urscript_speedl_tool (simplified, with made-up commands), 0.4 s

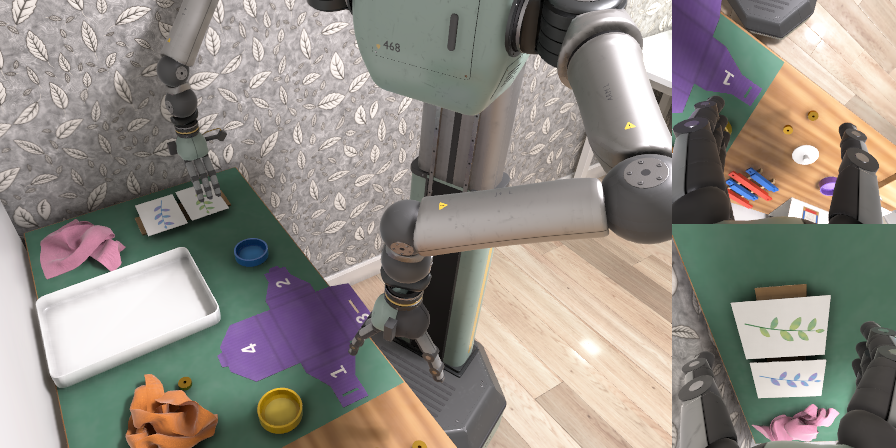R -391 855 1224, 0 100 0, 50 0 -87, 126, tips 0 -89 136, 23 87 138, 0 87 138, -23 87 138. L 90 786 585, -1 100 -1, 87 1 -50, 126, tips 0 76 145, 23 -74 147, 0 -74 147, -23 -74 147. Base. Camera 1705, -1 64 77, 100 2 0

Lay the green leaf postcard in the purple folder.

right: speedl(in_tool([-0.003, -0.005, 0.145, 0.00, 0.00, 0.00]), a=5)
right: rq_move(0)
right: set_thumb([0.000, 0.000, 0.000])
right: set_index([0.000, 0.000, 0.000])
right: set_middle([0.000, 0.000, 0.000])
right: set_ring([0.000, 0.000, 0.000])
left: speedl(in_tool([-0.001, 0.000, 0.000, 0.00, 0.00, 0.00]), a=5)
left: rq_move(0)
left: set_thumb([0.000, 0.000, 0.000])
left: set_index([0.000, 0.000, 0.000])
left: set_middle([0.000, 0.000, 0.000])
left: set_ring([0.000, 0.000, 0.000])
set_base([0.000, 0.000, 0.000])
